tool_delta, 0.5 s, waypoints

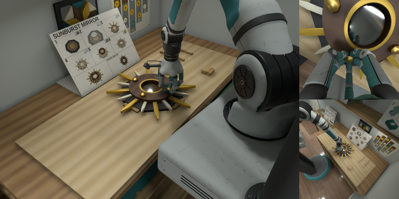R 90 678 938, 0 100 0, 76 0 65, 20, tips 0 -17 146, 16 -5 146, 11 15 146, -11 15 146, -17 -6 146. Base. Camera 743, 0 62 78, 100 -1 0

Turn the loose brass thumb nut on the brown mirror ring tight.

R500500500500500619485t500511494i486503492m490490492r509487492l515503492 B500500500
